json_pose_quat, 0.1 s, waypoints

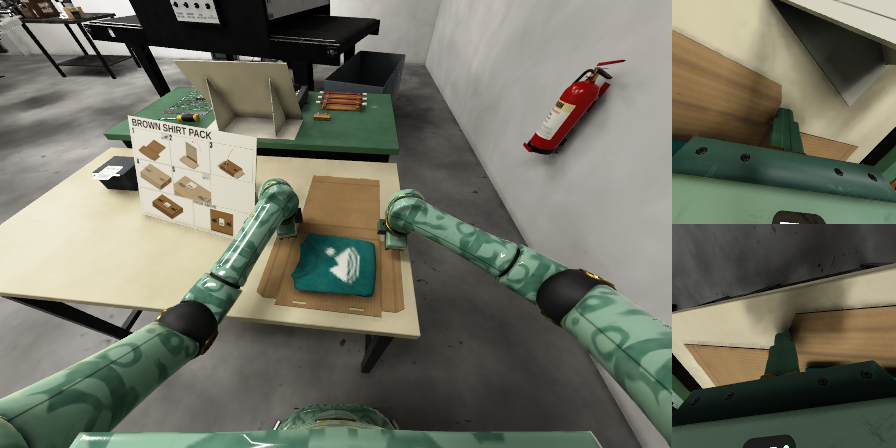R 563 -157 815, 37 -3 -93, -92 9 -37, 0. L 602 143 815, 38 8 -92, 91 18 38, 0. Base. Head 0 49. Camera 156 0 1345, 66 0 -75, 0 -100 0
{"right": {"position": [0.563, -0.157, 0.815], "rotation": [0.129, -0.659, 0.728, -0.140], "gripper": 0.000}, "left": {"position": [0.602, 0.143, 0.815], "rotation": [0.123, 0.623, 0.758, 0.152], "gripper": 0.000}, "base": [0.000, 0.000, 0.000], "head": [-0.001, 0.852]}

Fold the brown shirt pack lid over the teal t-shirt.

{"right": {"position": [0.540, -0.156, 0.812], "rotation": [0.111, -0.662, 0.731, -0.122]}, "left": {"position": [0.581, 0.144, 0.811], "rotation": [0.106, 0.642, 0.747, 0.135]}, "head": [-0.006, 0.852]}
